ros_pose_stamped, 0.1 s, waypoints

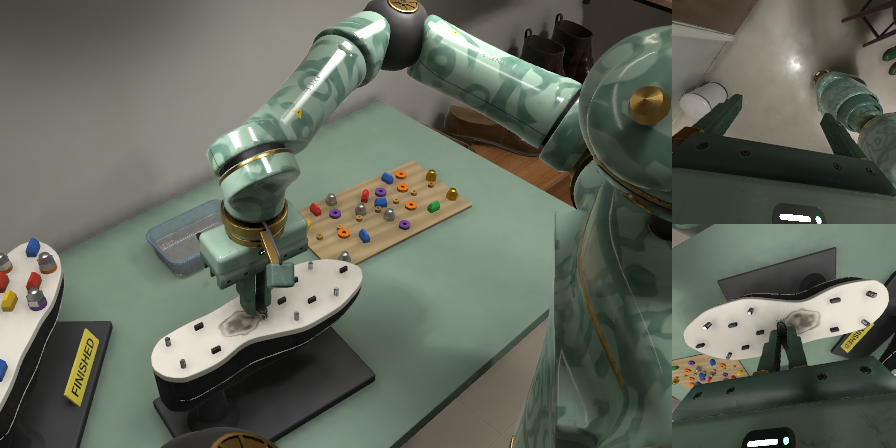R 484 -54 186, 7 -5 -100, 65 76 1, 11. L 201 579 301, 0 0 -100, 0 -100 0, 110. Base. Camera 273 466 787, 16 -74 -66, -97 -23 2
right_pose: {position: {x: 0.4837, y: -0.0537, z: 0.1862}, orientation: {x: 0.347, y: 0.937, z: -0.010, w: 0.039}}
right_gripper: {position: 0.0109}
left_pose: {position: {x: 0.2013, y: 0.5795, z: 0.3007}, orientation: {x: 1.000, y: 0.000, z: 0.000, w: 0.000}}
left_gripper: {position: 0.1100}
base: {forward: 0.0000, left: 0.0000, turn_left: 0.000}

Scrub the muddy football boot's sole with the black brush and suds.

right_pose: {position: {x: 0.4943, y: -0.0444, z: 0.1837}, orientation: {x: 0.346, y: 0.937, z: -0.011, w: 0.040}}
right_gripper: {position: 0.0000}
left_pose: {position: {x: 0.2020, y: 0.5797, z: 0.3004}, orientation: {x: 1.000, y: 0.000, z: 0.000, w: 0.000}}
base: {forward: -0.0001, left: -0.0001, turn_left: 0.000}
